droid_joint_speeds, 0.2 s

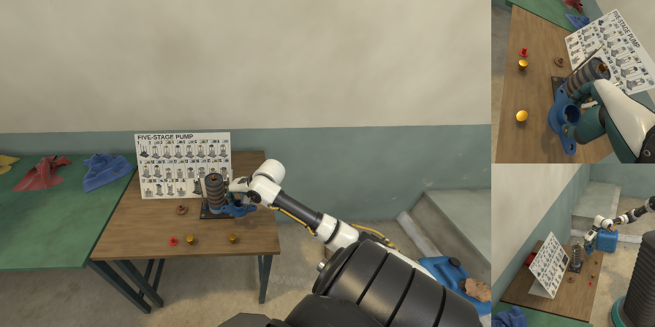R joints -5 43 115 43 -66 3, 426 -360 148, 0 0 -100, 97 26 0, 36, tips 15 22 124, 24 72 126, 6 73 125, -10 41 58, -21 40 52. Torso joints 444. Base. Head -42 41. Camera 54 -62 756, 57 -50 -65, -67 -75 0

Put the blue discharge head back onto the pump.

[0.62, -0.07, 0.16, 0.09, -0.73, 0.13, 0.78, 0.000, 0.000, 0.000, 0.000, 0.000, 0.000, 0.000, 0.000, 0.000, -0.005, 0.004, -0.003, 0.000, 0.000, 0.000, 0.000, 0.000, 0.000, 0.00, 0.00, 0.00]
